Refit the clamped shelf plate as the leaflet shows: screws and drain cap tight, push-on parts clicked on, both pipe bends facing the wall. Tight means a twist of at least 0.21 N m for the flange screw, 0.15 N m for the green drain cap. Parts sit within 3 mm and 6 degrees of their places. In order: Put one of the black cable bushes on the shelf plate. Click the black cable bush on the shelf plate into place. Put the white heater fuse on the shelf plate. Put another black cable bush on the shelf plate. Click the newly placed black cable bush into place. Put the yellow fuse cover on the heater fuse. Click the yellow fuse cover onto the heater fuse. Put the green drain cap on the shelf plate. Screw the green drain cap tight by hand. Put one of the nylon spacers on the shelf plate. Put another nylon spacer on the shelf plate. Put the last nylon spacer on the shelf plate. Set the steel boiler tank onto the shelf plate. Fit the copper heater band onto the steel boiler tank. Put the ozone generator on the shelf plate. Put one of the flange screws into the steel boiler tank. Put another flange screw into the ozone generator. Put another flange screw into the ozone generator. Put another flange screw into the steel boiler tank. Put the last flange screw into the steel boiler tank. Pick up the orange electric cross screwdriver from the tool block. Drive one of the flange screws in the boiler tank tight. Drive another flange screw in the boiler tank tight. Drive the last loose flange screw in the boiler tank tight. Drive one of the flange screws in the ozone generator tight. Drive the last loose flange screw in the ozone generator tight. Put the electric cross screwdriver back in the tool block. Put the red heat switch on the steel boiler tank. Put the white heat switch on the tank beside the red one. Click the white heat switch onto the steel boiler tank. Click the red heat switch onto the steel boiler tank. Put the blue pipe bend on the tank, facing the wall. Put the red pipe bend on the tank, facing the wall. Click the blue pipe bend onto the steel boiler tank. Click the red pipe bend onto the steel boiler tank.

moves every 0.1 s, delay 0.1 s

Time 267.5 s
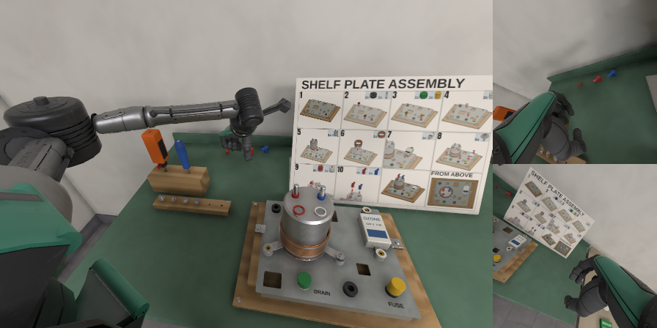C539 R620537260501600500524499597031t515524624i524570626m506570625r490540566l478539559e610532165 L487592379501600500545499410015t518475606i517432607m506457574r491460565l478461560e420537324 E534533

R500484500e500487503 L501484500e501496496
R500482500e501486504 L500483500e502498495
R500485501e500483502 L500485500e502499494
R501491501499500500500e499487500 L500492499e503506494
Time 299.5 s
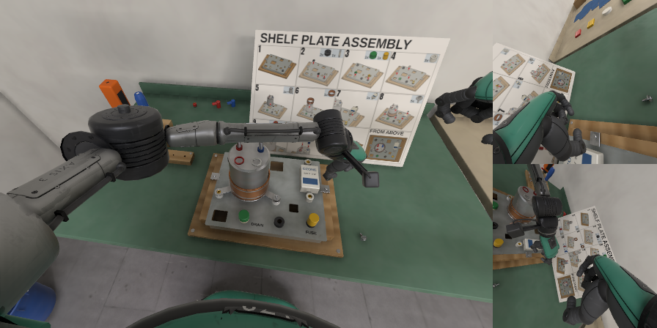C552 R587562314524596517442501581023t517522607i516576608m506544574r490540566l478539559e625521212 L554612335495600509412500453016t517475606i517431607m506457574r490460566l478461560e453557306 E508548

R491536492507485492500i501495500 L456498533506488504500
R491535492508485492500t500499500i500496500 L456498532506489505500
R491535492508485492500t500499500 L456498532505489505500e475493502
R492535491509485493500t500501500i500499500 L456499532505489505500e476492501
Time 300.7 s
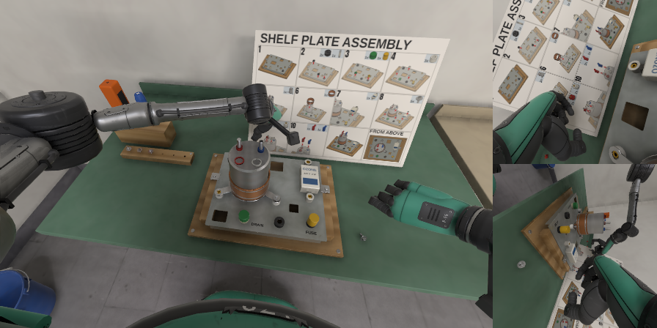C552 R576606306519571568404499527014t517526606i517568607m506544575r490540567l478539559e624522207 L506610369472594521439500421016t517475606i517431607m506457574r490460566l478461560e427551307 E508548

R492537490511484498500 L500499500
R493537491510485498500
R494535492509486499500
R495531494507488500500
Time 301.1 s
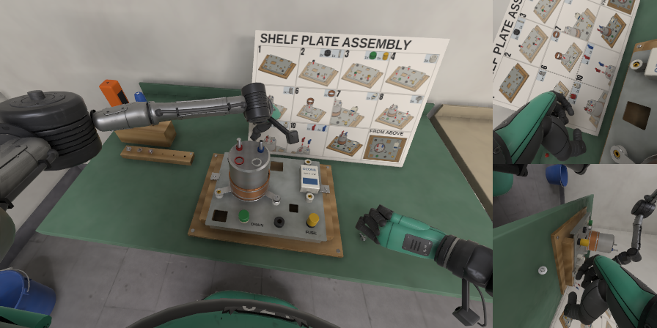C552 R573620303504557582400500505014t518526606i517568607m506544575r490540567l478539559e625533209 L505610370473594521440500420016t517475606i517431607m506457574r490460566l478461560e427551307 E508548

R497525496504493500500
R498518498
R499510498
hold
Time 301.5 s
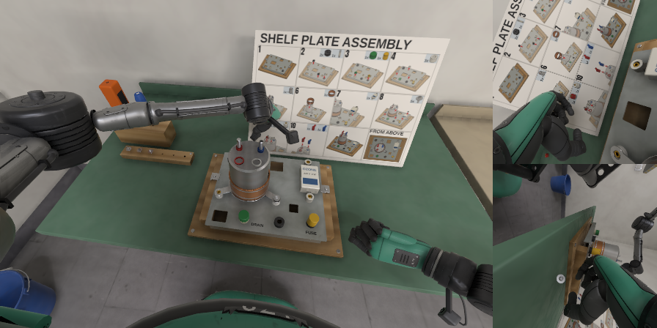C552 R571629302496553585400499496014t518526606i517568607m506544575r490540567l478539559e626537218 L505610369472594520440500420016t517475606i517431607m506457574r490460566l478461560e427551307 E508548

hold
hold
hold
R499506495
R499512490
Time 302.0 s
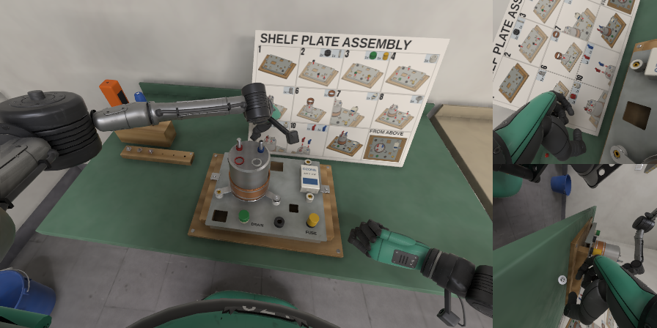C552 R571630301497553585400499496014t518526606i517568607m506544575r490540567l478539559e626538219 L505610370472594520440500420016t517475606i517431607m506457574r490460566l478461560e427551307 E508548

R499515491
R499513496
R500508498 L500500500
hold
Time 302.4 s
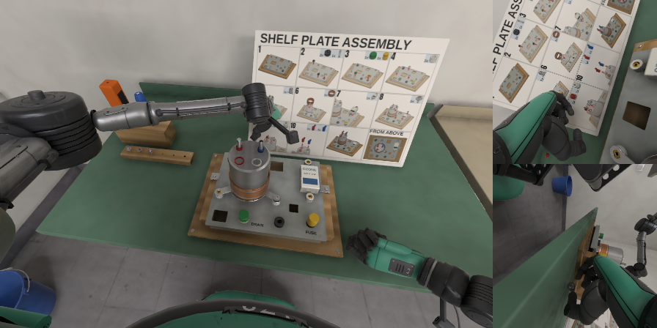C552 R571635298497553585400499497014t518526606i517568607m506544575r490540567l478539559e626539222 L505610370472594521440500420016t517475606i517431607m506457574r490460566l478461560e427551307 E508548

R500500500
Rt500502500i500498500
Rt500505500i500495500
hold
Ri501495500
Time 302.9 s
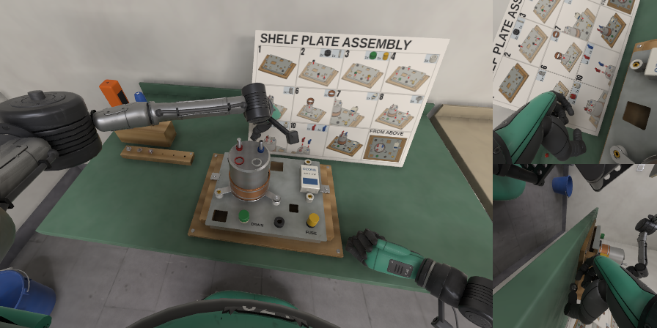C552 R571636298497553585400499497011t518528606i517566608m506544575r490540567l478539559e626540222 L505610370472594520440500420016t517475606i517431607m506457574r490460566l478461560e427551307 E508548

Ri501495500
Rt500501500i501495500
Rt500502500i500495500
Rt500499500i499500500
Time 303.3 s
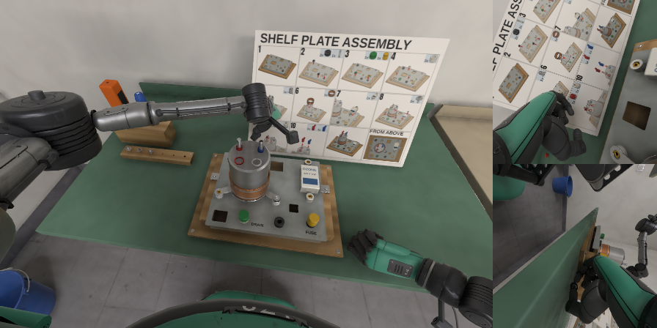C552 R571636298497553585400499497005t518532606i519560608m506544575r490540567l478539559e626540222 L505610370472594520440500420016t517475606i517431607m506457574r490460566l478461560e427551307 E508548

Rt500501499i500498499m500500499r500500499
Rt501504497i501496497m500500497r500500497l501500498
Rt500507497i501493497
Rm500500497r500500497l501500497
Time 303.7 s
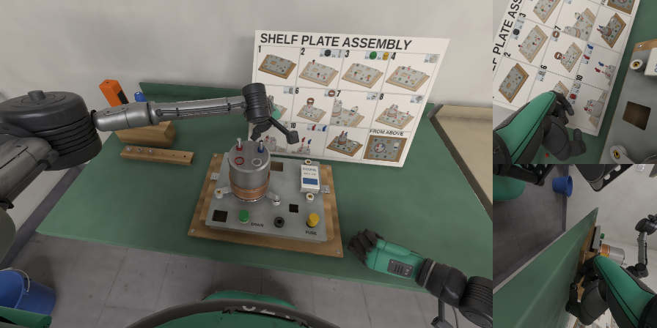C552 R571636298497553585400499497005t518532606i518559608m506544573r490540565l479539559e626540222 L505610370472594520440500420016t517475606i517431607m506457574r490460566l478461560e427551307 E508548

Rm500500497r500500497
Rm500500497r500500497l500500498
Ri502492496m500500497r500500497l500500498
R500499500
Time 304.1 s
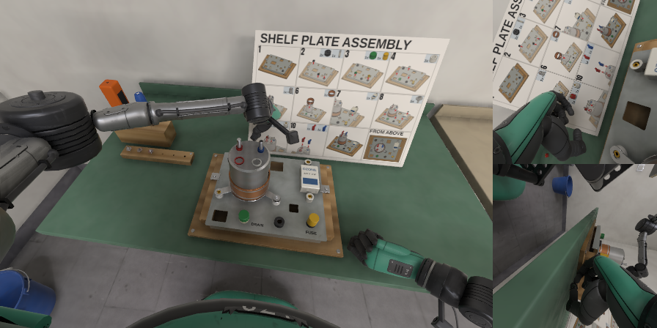C552 R571636298497553585400499497004t517533606i518560609m506544569r490540562l479540556e626540222 L505610370472594520440500420016t517475606i517431607m506457574r490460566l478461560e427551307 E508548

R500494500t501505498m500500497r500501497l500501498
R500488500
R499485502t500503498i500495496m500500497r500501498l500501498
R499486504499500500500
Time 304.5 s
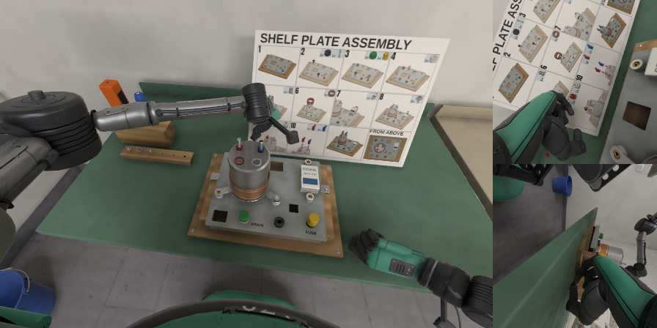C552 R571634298497553585400499497004t518532607i519559609m506544566r490541558l479540553e626539220 L505610369472594520440500420016t517475606i517431607m506457574r490460566l478461560e427551307 E508548

R497487510495501501500t500503498i500495497m500501500r500501500l501500500
R495489516491501501500
R495490519490501501500i501495498m500500502r499500501l500500501
R496491519491501501500
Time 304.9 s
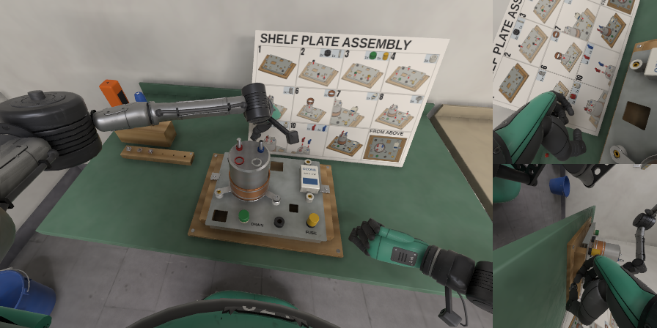C552 R569628302497559581400498497004t518533607i518559608m506544565r490542558l479541553e626537218 L505610370472594521440500420016t517475606i517431607m506457574r490460566l478461560e427551307 E508548

R495490519491501501500
R495490519490501501500
R495490520490501502500
R495491521490501502500
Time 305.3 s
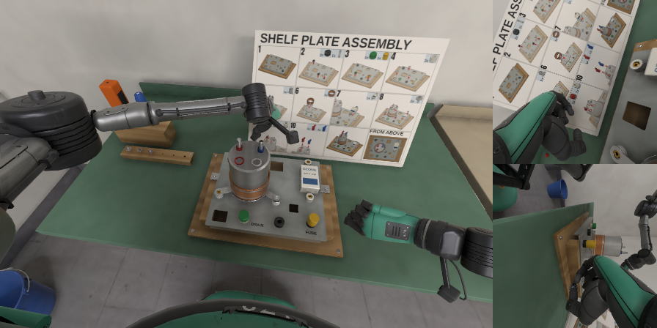C552 R567625310497569572400497498004t518533607i518559608m506544566r490541559l478541553e626537222 L505610370472594521440500420016t517475606i517431607m506457574r490460566l478461560e427551307 E508548

R494491521489502501500e499498523
R492490526487502501500e498496530
R490488531484502502500e495495539
R488487535483502503500
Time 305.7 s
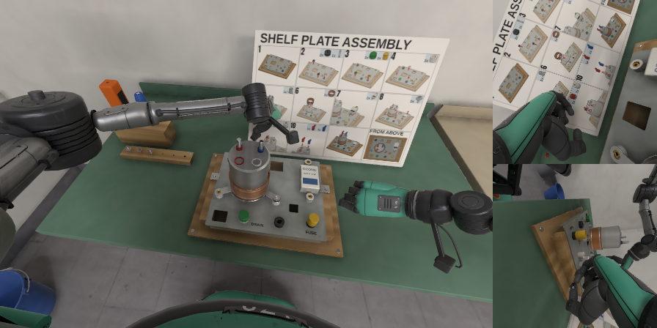C552 R565622319497580560400495500004t518533607i518559608m506544566r490541559l478541553e626536233 L505610370472594521440500420016t517475606i517431607m506457574r490460566l478461560e427551307 E508548

R486488535482502503500
R484489534482502503500
R483490534483502503500
R483491534483502503500
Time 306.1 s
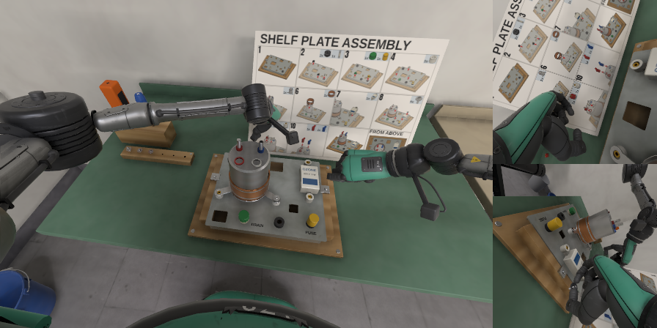C552 R559618332495592538400493504004t518533607i518559608m506544566r490541559l478541553e621533253 L505610370472594520440500420016t517475606i517431607m506457574r490460566l478461560e427551307 E508548

R483492533483502503500
R481492531483502504500
R479494527483502504500
R477496518485502503500
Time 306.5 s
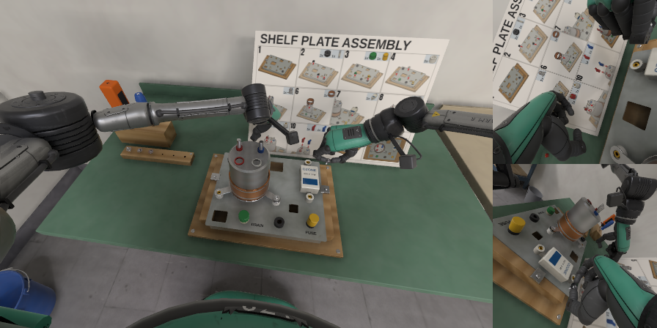C552 R551615345491599513401490509004t518533607i518559608m506544566r490541559l478541553e609533271 L505610370472594521440500420016t517475606i517431607m506457574r490460566l478461560e427551307 E508548

R477499510488502503500
R484505503493501502500
R492509501497500501500
R498508499
